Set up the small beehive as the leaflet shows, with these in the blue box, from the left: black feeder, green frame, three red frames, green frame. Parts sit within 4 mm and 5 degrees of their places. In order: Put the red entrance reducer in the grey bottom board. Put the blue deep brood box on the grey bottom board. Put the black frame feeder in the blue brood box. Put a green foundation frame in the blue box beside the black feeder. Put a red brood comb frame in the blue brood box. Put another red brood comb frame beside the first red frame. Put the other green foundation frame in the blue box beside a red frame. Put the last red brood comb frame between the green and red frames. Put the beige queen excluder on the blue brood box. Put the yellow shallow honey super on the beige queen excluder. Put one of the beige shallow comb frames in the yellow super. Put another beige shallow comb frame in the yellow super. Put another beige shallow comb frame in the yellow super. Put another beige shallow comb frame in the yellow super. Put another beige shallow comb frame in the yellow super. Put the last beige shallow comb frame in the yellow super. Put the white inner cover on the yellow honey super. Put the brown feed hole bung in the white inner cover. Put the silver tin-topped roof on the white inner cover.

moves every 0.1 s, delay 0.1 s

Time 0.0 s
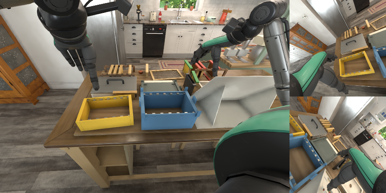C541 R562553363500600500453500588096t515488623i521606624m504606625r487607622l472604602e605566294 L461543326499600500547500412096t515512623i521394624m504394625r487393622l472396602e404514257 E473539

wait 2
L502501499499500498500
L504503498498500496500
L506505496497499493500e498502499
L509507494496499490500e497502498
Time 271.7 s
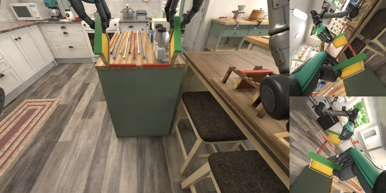C540 R525511358483592534402483498015t515530624i521560626m504561626r488561622l472556609e576534296 L464516357513591539401516495000t515461623i521447624m504447625r488448620l473448610e413537290 E500530

B500500475
B500500475
B500500475
B500500475
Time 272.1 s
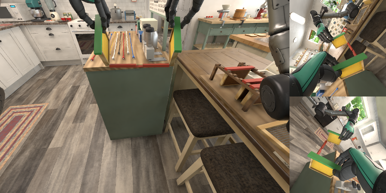C540 R525511358483592534402483498015t515530624i521560626m504561626r488561622l472556609e576534296 L464516357513591539401516495000t515461623i521447624m504447625r488448620l473448610e413537290 E500530

B500500476
B500500476
B500500476
B500500476
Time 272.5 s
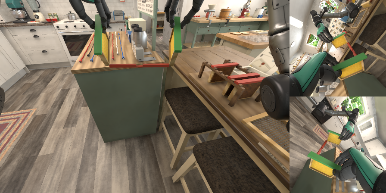C540 R525511358483592534402483498015t515530624i521560626m504561626r488561622l472556609e576534296 L464516357513591539401516495000t515461623i521447624m504447625r488448620l473448610e413537290 E500530

B500500477
B500500478
B500500478
B500500478
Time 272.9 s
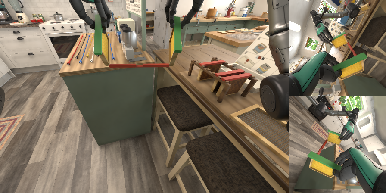C540 R525511358483592534402483498015t515530624i521560626m504561626r488561622l472556609e576534296 L464516357513591539401516495000t515461623i521447624m504447625r488448620l473448610e413537290 E500530

B500500478
B500500479
B500500480
B500500480
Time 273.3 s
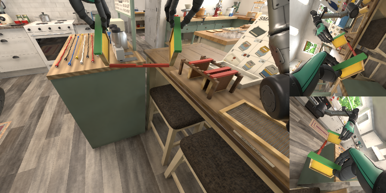C540 R525512358483592534402483498015t515530624i521560626m504561626r488561622l472556609e576534296 L464516357513591539401516495000t515461623i521447624m504447625r488448620l473448610e413537290 E500530

B500500481
B500500482
B500500482
B500500482
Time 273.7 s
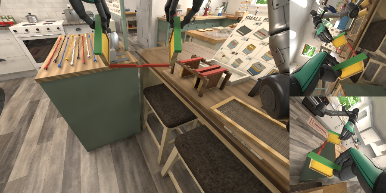C540 R525511358483592534402483498015t515530624i521560626m504561626r488561622l472556609e576534296 L464516357513591539401516495000t515461623i521447624m504447625r488448620l473448610e413537290 E500530

B500500484
B500500485
B500500485
B500500485
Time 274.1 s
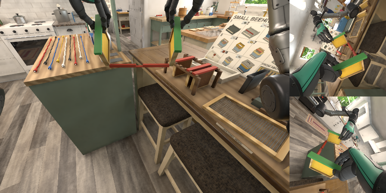C540 R525511358483592534402483498015t515530624i521560626m504561626r488561622l472556609e576534296 L464516357513591539401516495000t515461623i521447624m504447625r488448620l473448610e413537290 E500530

B500500486
B500500488
B500500489
B500500489
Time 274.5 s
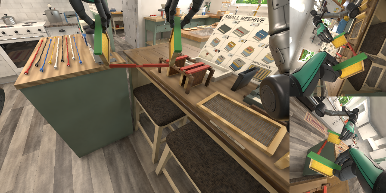C540 R525511358483592534402483498015t515530624i521560626m504561626r488561622l472556609e576534296 L464516357513591539401516495000t515461623i521447624m504447625r488448620l473448610e413537290 E500530

B500500489
B500500491
B500500492
B500500492
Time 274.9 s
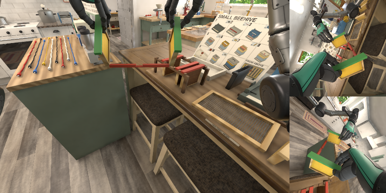C540 R525512358483592534402483498015t515530624i521560626m504561626r488561622l472556609e576534296 L464516357513591539401516495000t515461623i521447624m504447625r488448620l473448610e413537290 E500530

Rt502521493m500495498 B500500493
B500500495
B500500496
B500500496
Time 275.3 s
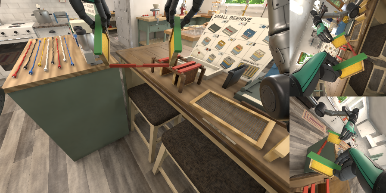C540 R525511358483592534402483498015t515530624i521560626m504561626r488561622l472556609e576534296 L464516357513591539401516495000t515461623i521447624m504447625r488448620l473448610e413537290 E500530

B500500497
B500500498
hold
hold
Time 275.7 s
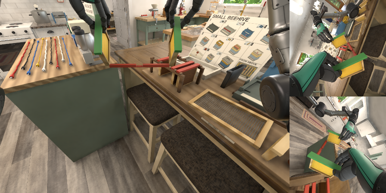C540 R525511358483592534402483498015t515530624i521560626m504561626r488561622l472556609e576534296 L464516357513591539401516495000t515461623i521447624m504447625r488448620l473448610e413537290 E500530

hold
Lm501510494
B500500498
B500500496
B500500494
B500500492
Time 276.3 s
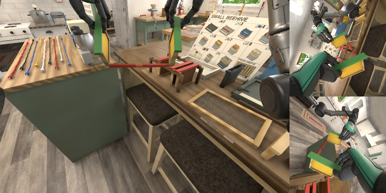C540 R525511358483592534402483498015t515530624i521560626m504561626r488561622l472556609e576534296 L464516357513591539401516495000t515461623i521447624m505447625r488448620l473448610e413537290 E500530

B500500491
B500500489
B500500487
B500500485
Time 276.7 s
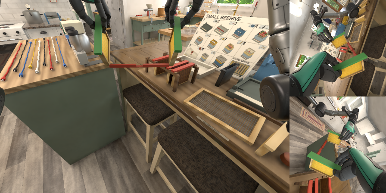C540 R525511358483592534402483498015t515530624i521560626m504561626r488561622l472556609e576534296 L464516357513591539401516495000t515461623i521447624m505447625r488448620l473448610e413537290 E500530

B500500484
B500500483
B500500481
B500500480
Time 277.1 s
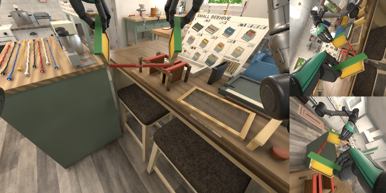C540 R525511358483592534402483498015t515530624i521560626m504561626r488561622l472556609e576534296 L464516357513591539401516495000t515461623i521447624m505447625r488448620l473448610e413537290 E500530

B500500479
B500500478
B500500477
B500500477
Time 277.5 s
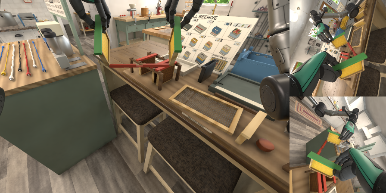C540 R525511358483592534402483498015t515530624i521560626m504561626r488561622l472556609e576534296 L464516357513591539401516495000t515461623i521447624m505447625r488448620l473448610e413537290 E500530

B500500476
B500500476
B500500476
B500500476
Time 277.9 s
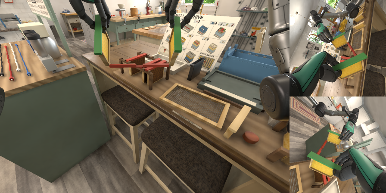C540 R525512358483592534402483498015t515530624i521560626m504561626r488561622l472556609e576534296 L464516357513591539401516495000t515461623i521447624m505447625r488448620l473448610e413537290 E500530

B500500476
B500500476
B500500477
B500500477
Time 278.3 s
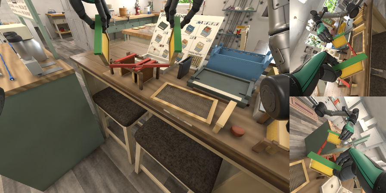C540 R525512358483592534402483498015t515530624i521560626m504561626r488561622l472556609e576534296 L464516357513591539401516495000t515461623i521447624m505447625r488448620l473448610e413537290 E500530

B500500478
B500500479
B500500480
B500500482
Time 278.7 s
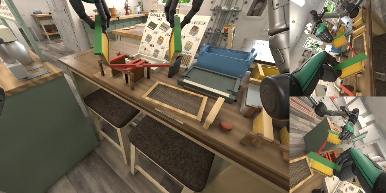C540 R525511358483592534402483498015t515530624i521560626m504561626r488561622l472556609e576534296 L464516357513591539401516495000t515461623i521447624m505447625r488448620l473448610e413537290 E500530

B500500483
B500500484
B500500486
B500500487
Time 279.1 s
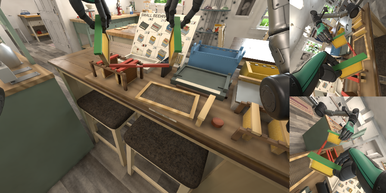C540 R525511358483592534402483498015t515530624i521560626m504561626r488561622l472556609e576534296 L464516357513591539401516495000t515461623i521447624m505447625r488448620l473448610e413537290 E500530

B500500489
B500500491
B500500493
B500500494
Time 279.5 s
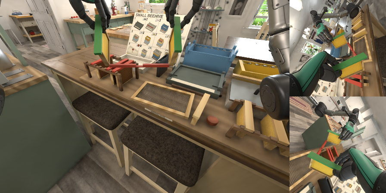C540 R525511358483592534402483498015t515530624i521560626m504561626r488561622l472556609e576534296 L464516357513591539401516495000t515461623i521447624m505447625r488448620l473448610e413537290 E500530

hold
B500500498
hold
B500499498
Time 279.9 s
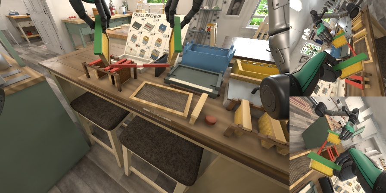C540 R525511358483592534402483498015t515530624i521560626m504561626r488561622l472556609e576534296 L464516357513591539401516495000t515461623i521447624m505447625r488448620l473448610e413537290 E500530

B500498497
B500498495
B499497493
Rt504521493m501494497r500495498 B499496491
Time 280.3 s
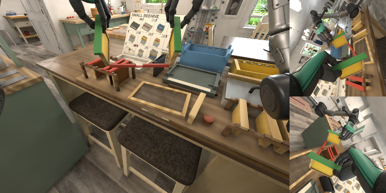C540 R525512358483592534402483498015t515530624i521560626m504561626r488561622l472556609e576534296 L464516357513591539401516495000t515461623i521447624m505447625r488448620l473448610e413537290 E500530

B499495490
B499495489
B499494488
B499493486
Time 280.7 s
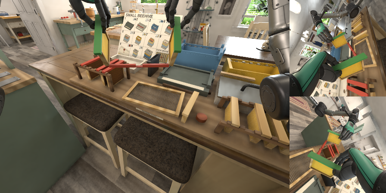C540 R525511358483592534402483498015t516530624i521560626m505560625r488560622l472556609e576534296 L464516357513591539401516495000t515461623i521447624m505447625r488448620l473448610e413537290 E500530

B499493484
B499493483
B499492482
B499491481
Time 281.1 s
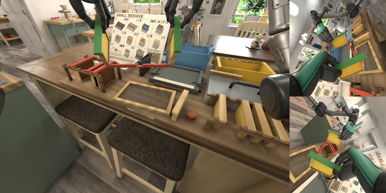C540 R525511358483592534402483498015t516530624i521560626m505560625r488560622l472556609e576534296 L464516357513591539401516495000t515461623i521447624m505447625r488448620l473448610e413537290 E500530

B499490480
B498490479
B498490478
B498490477
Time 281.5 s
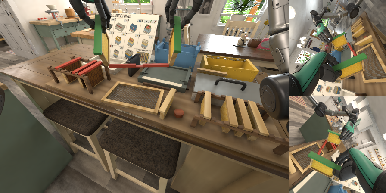C540 R525512358483592534402483498015t516530624i521560626m505560625r488560622l472556609e576534296 L464516357513591539401516495000t515461623i521447624m505447625r488448620l473448610e413537290 E500530

B498489477
B498489477
B499489476
B499489475
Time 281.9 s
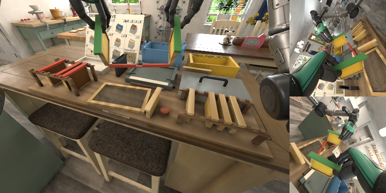C540 R525511358483592534402483498015t516530624i521560626m505560625r488560622l472556609e576534296 L464516357513591539401516495000t515461623i521447624m505447625r488448620l473448610e413537290 E500530

B498489475
B498489476
B498488476
Rt502521493m500495498 B498488476
